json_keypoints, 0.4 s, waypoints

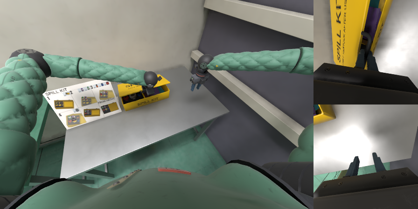R 681 -345 213, 0 0 -100, 30 -96 0, 40. L 714 10 185, 45 13 -89, -85 -26 -46, 10. Base. Head -5 52. Camera 139 -10 756, 61 -5 -79, -9 -100 0
{"right": {"points": [680.4, -345.6, 332.8, 671.8, -316.8, 212.9, 689.4, -373.8, 212.7]}, "left": {"points": [660.6, -5.1, 291.2, 701.4, 6.3, 177.9, 726.7, 14.2, 191.8]}, "base": [0.0, 0.0, 0.000], "head": [-0.090, 0.905]}

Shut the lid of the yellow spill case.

{"right": {"points": [680.5, -345.6, 332.6, 671.8, -316.8, 212.6, 689.4, -373.8, 212.5]}, "left": {"points": [648.9, -9.5, 231.9, 689.8, 2.5, 118.8, 714.0, 9.9, 132.0]}}
